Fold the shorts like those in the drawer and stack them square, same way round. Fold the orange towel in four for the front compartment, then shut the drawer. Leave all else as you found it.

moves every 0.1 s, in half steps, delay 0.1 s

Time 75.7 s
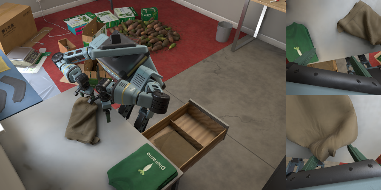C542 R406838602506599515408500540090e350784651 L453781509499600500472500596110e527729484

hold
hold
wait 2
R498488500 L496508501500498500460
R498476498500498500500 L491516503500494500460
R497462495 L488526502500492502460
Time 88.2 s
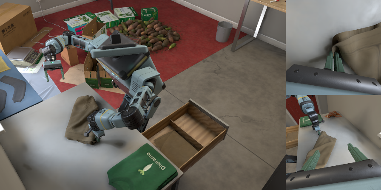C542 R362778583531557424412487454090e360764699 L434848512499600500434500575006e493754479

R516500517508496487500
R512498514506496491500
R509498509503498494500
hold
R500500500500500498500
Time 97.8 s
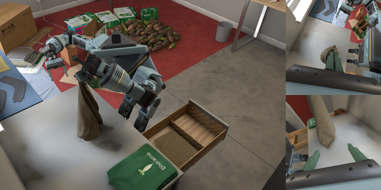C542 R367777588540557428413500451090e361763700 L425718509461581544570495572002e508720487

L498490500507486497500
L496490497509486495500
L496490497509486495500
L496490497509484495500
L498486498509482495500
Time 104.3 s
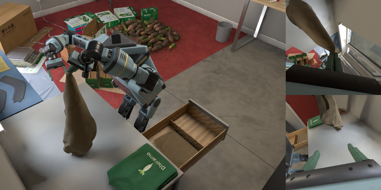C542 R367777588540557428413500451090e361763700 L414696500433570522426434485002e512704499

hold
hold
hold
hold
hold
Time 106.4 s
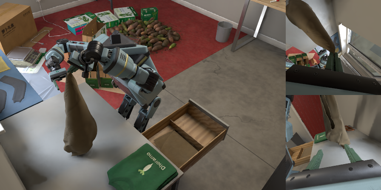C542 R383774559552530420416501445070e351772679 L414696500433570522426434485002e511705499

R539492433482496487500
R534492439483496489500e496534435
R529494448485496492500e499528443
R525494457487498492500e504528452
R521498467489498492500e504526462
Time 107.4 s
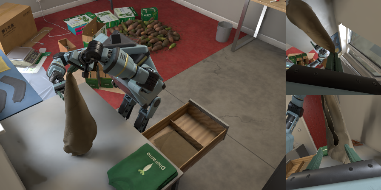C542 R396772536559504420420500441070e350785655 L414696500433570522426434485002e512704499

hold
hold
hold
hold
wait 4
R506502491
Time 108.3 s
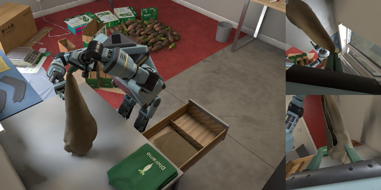C542 R396771536559503420420500441070e350785655 L414696500433570522426434485002e512704499

R513502480
R523504467
R531506460
R536506453500498500500
R536506451
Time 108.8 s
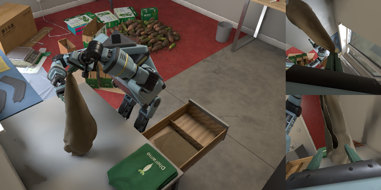C542 R401772529560503420420500440070e350785648 L414696500433570522426434485002e512704499

R536506451e505486446
R533506457
R526504466
R518504477
R508502487
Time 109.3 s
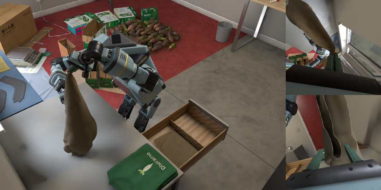C542 R410774517560503420420500440070e352783634 L414696500433570522426434485002e512704499

hold
R500500500500498500500
hold
hold
hold
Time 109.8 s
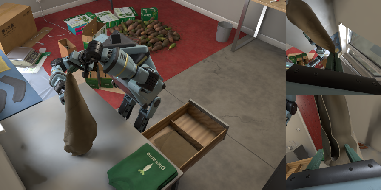C542 R410774516561503421421500439070e352784632 L414696500433570522426434485002e512704499

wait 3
R500500500500500500460
R500500500500500500460
R502500500500500500460
R502500500500500500460
R500500500500500500490
R500500500500500500490
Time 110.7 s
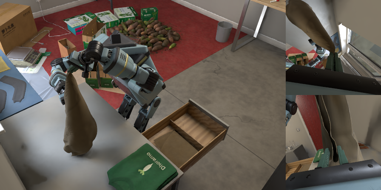C542 R410774516561503421421500439021e352784632 L414696500433570522426434485002e512704499

R500500502500500500490
R500500502500500500490
R500500500500500500492
R500500500500500500492
R500498500500500500495
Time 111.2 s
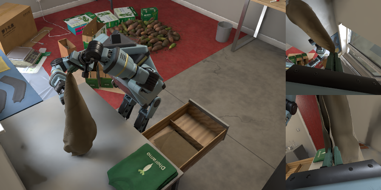C542 R410774516561503421421500439007e352784632 L414696500433570522426434485002e512704499

hold
hold
hold
hold
hold
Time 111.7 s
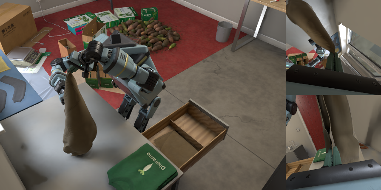C542 R410774516561503421421500439003e352784632 L414696500433570522426434485002e512704499

hold
hold
hold
hold
hold
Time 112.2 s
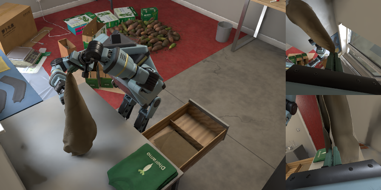C542 R410774516561503421421500439003e352784632 L414696500433570522426434485002e512704499

hold
hold
hold
hold
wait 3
R498498502502500502500 L500500500498504502500
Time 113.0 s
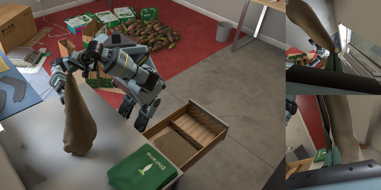C542 R410774516561503421421500439003e352784632 L414696500433570522426434485002e512704499

R495496503504502503500 L500502498494506501500
R493494505503502505500 L502502498491508503500
R491492507503500505500 L502502498491510503500
R491492509505500505500 L502502498489510504500
R489490508507502505500 L501504496489512504500
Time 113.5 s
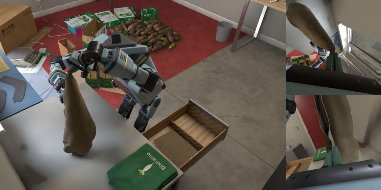C542 R409773517560507420420499440003e351779633 L414696500433571523426433493002e512705498

R489488508507502507500 L501504496487514504500
R486488510507502507500 L503504496485516504500
R484488512509500508500 L503506496483518505500
R484486512509500509500 L503506496483520507500
R484484512509502509500e494450513 L503506496481520507500
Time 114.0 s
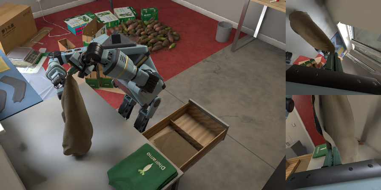C542 R405770520558516420420499441003e349770636 L414698499434571523429430512002e512706497

R482482513511502510500 L503508494479522507500
R479480515511502510500 L503508494477524506500
R479482517512502512500 L503508494477526506500
R477482517512502512500 L501510496476526508500
R477478517512502512500 L503510496474526508500
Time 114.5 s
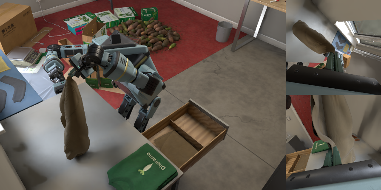C542 R400765524555529422419497442003e348758640 L415700497434572523439432540002e512708495

R477478517512504512500 L503510494474526508500
R477480517512504514500 L503508492474528508500
R477482517512502514500 L503508492474528508500
R477480517512502512500e502464511 L503508494474526508500
R477478517512502512500e507462509 L503510494476526508500
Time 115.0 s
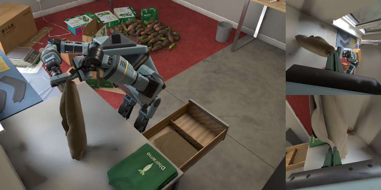C542 R394760528549544425418493443003e348748643 L415703496435573522457441568002e512711493

R475476516512502512500e507466507 L503510496476528508500
R475476514510500514500e507470507 L503510494474528508500
R474472512508500515500 L501510492474526508500
R472464510503498517500 L503506494474526508500
R470462507501498518500 L503510494474526508500
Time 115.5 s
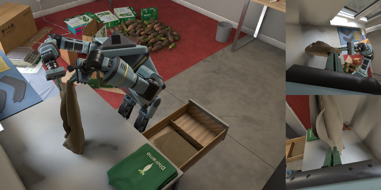C542 R387754532542557429418489443003e350739645 L416706494435573522481457588002e512714491

R468460507501496518500 L503510494474526508500
R468460507501496518500 L503510494476528508500
R469458505501496520500 L503508494476528508500
R469458505501496520500 L503510494474526508500
R468458507501496518500e511470492 L503510494474526508500
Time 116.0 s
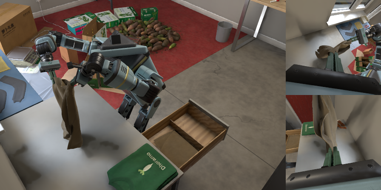C542 R378743534534564431423476440003e352733644 L417709493436574521507478597002e512716490

R467460507501496518500e513470496 L503510494474528508500e500514490
R467460505501496520500 L503508494476528508500
R469464505501498518500 L501512492476526508500
R471460505499498518500 L503506494476524508500
R473464506499496516500 L503508496479522507500
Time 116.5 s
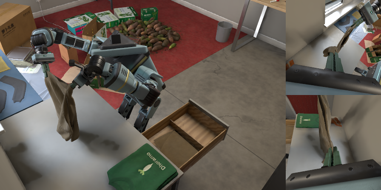C542 R370733535524571433431465437003e355726642 L417711491436574520532502595002e513719488

R475466504500496514500 L503506496481520507500
R475470504500498514500 L503506494481520505500
R477472504500498514500 L503506494483518505500
R479474505500498512500 L503506496483516505500
R481476505500498510500 L503506496485514504500
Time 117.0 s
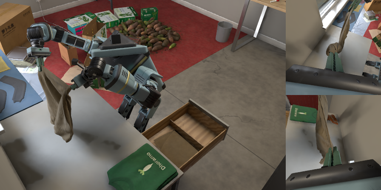C542 R363724537517574434438456435003e358722639 L418713490435574520549520585002e514721486

R483478505500498510500 L503504496487514504500
R485480504501498508500 L503504496489512502500
R486484502501500508500 L503504496489510502500
R488486502499500508500e506488499 L503502496491508503500
R489488504e506486501 L503502496493506503500
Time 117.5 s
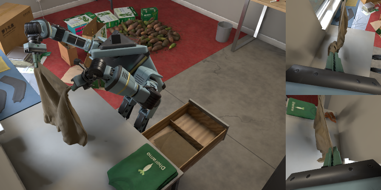C542 R359719537511575435443452434003e360719637 L418715489435574519558531575002e514722486

R493492503500500502500 L502500498496504501500
hold
hold
hold
hold
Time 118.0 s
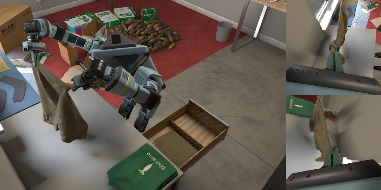C542 R357717537510576435444450433003e361717637 L418715489435574519560534572002e514723486

hold
hold
hold
hold
hold
